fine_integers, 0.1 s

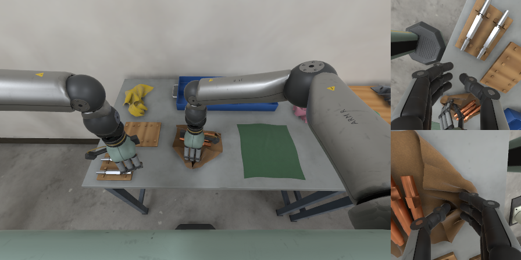R 461 8 24, -20 4 -98, -96 19 20, 18, tips 0 -20 146, 23 15 147, 0 15 146, -23 15 146. L 379 223 130, -1 -1 -100, 93 36 -1, 12, tips 0 16 145, 23 -14 146, 0 -14 147, -23 -14 147. Base. Head 0 54. Camera 129 2 675, 58 0 -81, 0 -100 0
46064,796,2395,19086,-23171,-2414,1765,0,-2012,14619,2303,1472,14705,0,1523,14630,-2303,1470,14620,37879,22319,13033,-17706,-25880,213,1217,0,1594,14504,2303,-1389,14637,0,-1393,14667,-2303,-1430,14665,0,0,0,-7,9487

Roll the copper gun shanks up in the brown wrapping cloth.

43754,577,2523,19602,-22572,-2435,1404,0,-1612,14519,2303,1463,14709,0,1541,14631,-2303,1478,14606,37867,22308,13044,-17707,-25882,214,1188,0,1590,14497,2303,-1413,14643,0,-1399,14673,-2303,-1426,14670,-3,-3,-2,-26,9487
